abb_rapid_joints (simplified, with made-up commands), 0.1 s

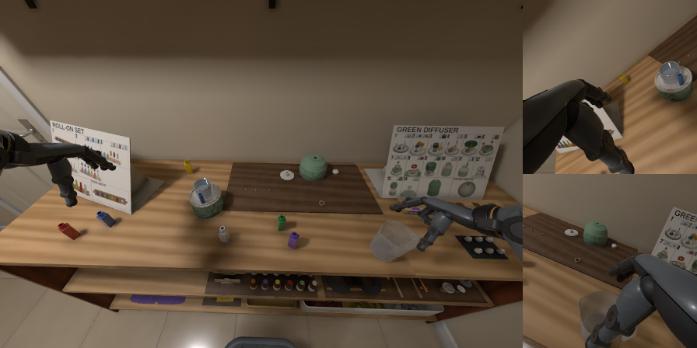R joints -27 48 33 133 75 -74 17, 408 -397 162, -1 36 -93, 100 0 -1, 96, tips 17 -13 122, 29 106 123, 6 107 125, -13 40 68. L joints -6 57 37 135 67 -99 20, 427 428 292, -1 1 -100, -100 0 1, 96, tips 17 13 122, 29 -106 123, 6 -107 125, -18 -107 121. Torso joints 703. Base. Head 2 43. Camera 133 2 603, 73 2 -68, 3 -100 0
T_ROB_R: MoveAbsJ [-27.1,48.5,33.4,133.2,75.5,-74.1,16.7], v10, fine, tool0;
T_ROB_R: g_MoveTo 96.0;
T_ROB_R: Set_thumb [17.1,-13.0,121.8];
T_ROB_R: Set_index [29.1,106.1,123.4];
T_ROB_R: Set_middle [5.6,107.0,124.8];
T_ROB_R: Set_ring [-13.1,40.0,68.1];
T_ROB_L: MoveAbsJ [-5.7,57.0,37.0,134.7,66.6,-99.5,19.7], v10, fine, tool0;
T_ROB_L: g_MoveTo 96.0;
T_ROB_L: Set_thumb [16.9,12.7,121.9];
T_ROB_L: Set_index [29.1,-106.0,123.5];
T_ROB_L: Set_middle [5.6,-106.9,124.6];
T_ROB_L: Set_ring [-18.0,-107.0,121.0];
Set_torso [703.3];
Set_base [0.0,0.0,0.0];
Set_head [1.6,43.1];

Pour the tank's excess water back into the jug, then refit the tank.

T_ROB_R: Set_thumb [17.0,-13.1,121.4];
T_ROB_R: Set_index [28.9,106.0,123.6];
T_ROB_R: Set_middle [5.6,106.9,124.8];
T_ROB_R: Set_ring [-12.7,39.9,67.5];
